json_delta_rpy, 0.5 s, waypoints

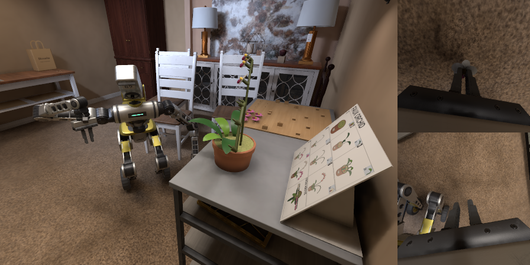R 304 -279 729, 14 0 -99, 49 -87 7, 19. L 146 408 101, 0 0 -100, 64 -77 0, 10. Base. Camera 1348 -48 1244, -82 33 -46, 37 93 0

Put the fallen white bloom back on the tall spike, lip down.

{"right": {"position": {"x": 0.1, "y": -0.1, "z": 123.4}}, "left": {"position": {"x": -0.2, "y": 0.2, "z": 123.4}, "rotation": {"roll": -0.4, "pitch": 0.3, "yaw": 0.0}, "grip": 0.00}, "base": {"forward": 0.3, "left": 0.0, "turn_left": 0.0}}
